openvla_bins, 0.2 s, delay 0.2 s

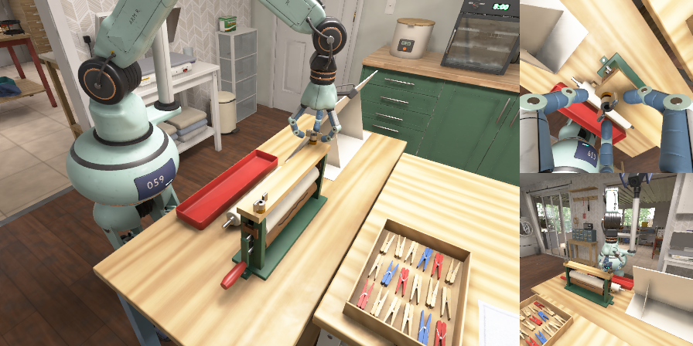R 148 -103 804, -2 81 58, -33 54 -77, 54, tips 0 -37 138, 30 17 136, -30 17 136. Base. Camera 598, 2 -81 -58

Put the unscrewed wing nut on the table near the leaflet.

128 130 129 128 135 133 44 128 137 123 119 123 128 137 123 128 128 128 128
